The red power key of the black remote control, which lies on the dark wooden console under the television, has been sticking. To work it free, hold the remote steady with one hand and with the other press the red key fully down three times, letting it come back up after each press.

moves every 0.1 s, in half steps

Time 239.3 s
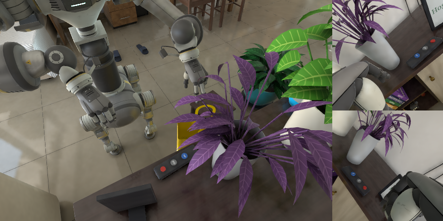C552 R457604323517598489570480432000t518537568i515540604m505537563r491533556l482532550e356560324 L517614356500600497452502588066t513499605i520419607m505421605r491466555l482467550e519605448

R568570458490476488500e534544502 L475564416497498499500t500503500i500498499m500499500
R570570457490476488500e538544504 L477562413497498499500i500497498m500497500r500500501l500500501
R570570457490476488500e542544506 L479562411497498499500i500497498
R568566458490478488500e546542508 L480556410496498500500i500497498
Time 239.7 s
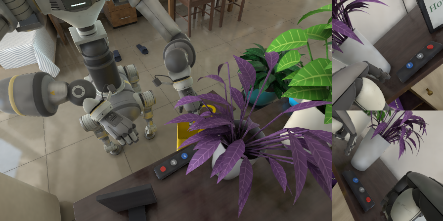C552 R472619314527595485579469447000t518537568i515540604m505537563r491533556l482532550e364569325 L512628338500600496451503587069t513502605i519421607m505419605r492466556l482467550e510612434

R567566459490478488500e551542510 L481552412i501497498
R560560461491480489500 L485544417t500494501i500495499m500503500r500500499l501500499
R550548467493484490500 L489532428497498499500t500485501i500499500m500507500r500500498l501500498
R536532479495488492500 L494520449t501477500i500504501m500511500r500500497
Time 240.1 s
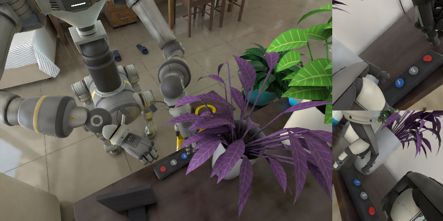C552 R485632306536592484583460461000t518537568i515540604m505537563r491533556l482532550e375577327 L509637320500600494450505587064t513497605i519418607m505422605r492466555l482467549e502612420

R523522488497492495500 L495512467t501480499i500507501m500509499l500500498
R512512492 L498506482t500513499i501497498m500494500r500500502l500500501
Lt499520499r500500502
Li500496498
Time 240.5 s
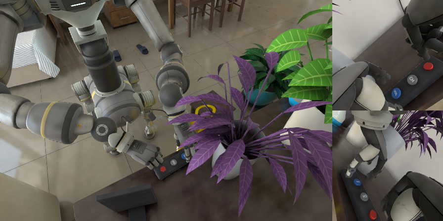C552 R488635304539591484583458464000t518537568i515540604m505537563r491533556l482532550e378579328 L508639315500600494450505586060t513494606i520420606m505423605r492467555l482467549e500612416

hold
Li500501500
R501504494 L502506496
R504510488 L504514488t500499500
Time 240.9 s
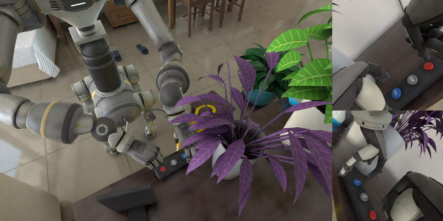C552 R488635304539591484583458464000t518537568i515540604m505537563r491533556l482532550e378579328 L508639315500600494450505586070t512502604i520420605m505420605r492466555l482467550e500612416

R506518487 L505526485i500501500
R505522490498498501500 L504536488t500492501i500503501m500503500
R500518493 L501534494t500498500i500501500m500502500
R501512497499500498500 L502524499t500496500i500504500m500505500
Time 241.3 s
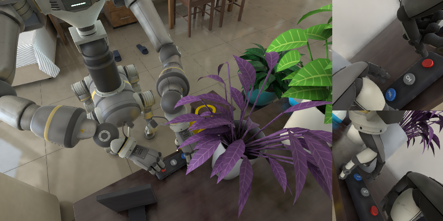C552 R489639302538591483584458465000t518537568i515540604m505537563r491533556l482532550e380581329 L509645313500600494450505586063t513497605i520421606m505422605r492466555l482467550e499612415

R502506499 L500514500t500498500m500505500
Li500503500
Lt500497500i500501500m500502500
Lt500488499i500505500m500505499r500500499l500500499
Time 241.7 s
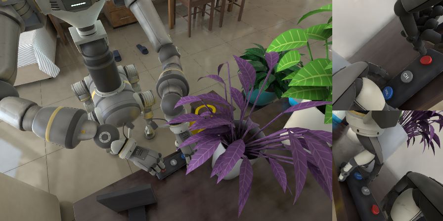C552 R489640301539590483583457465000t518537568i515540604m505537563r491533556l482532550e380582330 L509647313500600494450505586057t513495605i520425606m505426605r492466555l482467550e498613415

Lt500499500i500502500m500503500r500500501l500500501
Lt500498500i500505500m500506500
Lt500498500i500506500m500507501r500500501
Lt500494500i500510500m500505500
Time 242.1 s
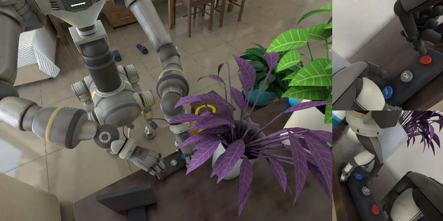C552 R489640301539590483583457465000t518537568i515540604m505537563r491533556l482532550e380582330 L509647313500600494450505586047t513491605i520430606m505432605r492466556l482467550e498613415

Lt500495500i500510500m500505500
Lt500501500i500501500m500500499
Lt501491499i499503499m500505499r500500499l500500499
Lt501482497i499506499m500508498r500500497l500500498
Lt502475495i499510498m500511497l501500498
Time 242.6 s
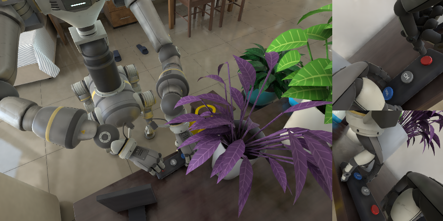C552 R489640301539590483583457465000t518537568i515540604m505537563r491533556l482532550e380582330 L509647313500600494450505586042t513489605i520434605m505435605r492466555l482467550e498613415

Ll501500498
Lt502476495i499513498m499513497r500500498l501500498
Lr500500498
Li499512498r500500498l500500498
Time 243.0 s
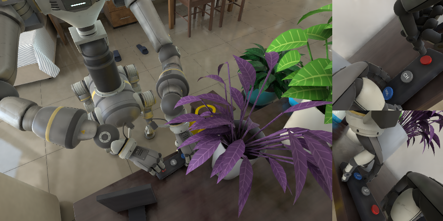C552 R489640301539590483583457465000t518537568i515540604m505537563r491533556l482532550e380582330 L509647313500600494450505586041t513488605i520435605m505435605r492467552l483467547e498613415

hold
Lt501476495m500512497r500500498l500500498
R498506501
R498514501501500502500
R498520501 Lr500499498l500499498
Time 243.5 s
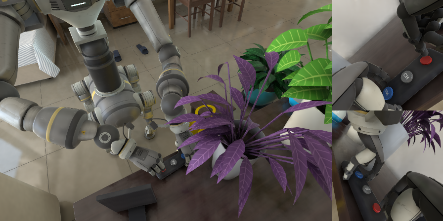C552 R489641301539591483584458465000t518537568i515540604m505537563r491533556l482532550e381583330 L509647313500600494450505586041t513488605i520435605m505435605r492467550l482467545e498613415

R500522500
R500522500
R499518498i500502501
R499514498 Lr500499499l500499499
